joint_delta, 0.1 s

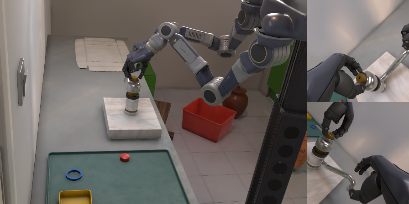R joints 70 46 -78 94 71 -49 -30, 548 -209 201, 27 21 -94, 74 57 34, 46, tips 15 17 124, 24 77 125, 7 77 125, -10 40 66, -21 39 60. L joints -48 42 17 82 -35 -92 31, 534 -38 227, -1 0 -100, -98 -17 1, 27, tips 15 -26 124, 24 -68 125, 6 -67 125, -10 -40 60, -22 -40 54. Torso joints 694. Base. Camera 375 1434 884, 4 -89 -46, -99 -11 11

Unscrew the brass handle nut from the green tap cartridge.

R500500500499501500499501t500499500i500500500m500500500r500500501l500500501 L564471509553712539192501t500500500i500500500m500499500r500500502l501502503 B500500500
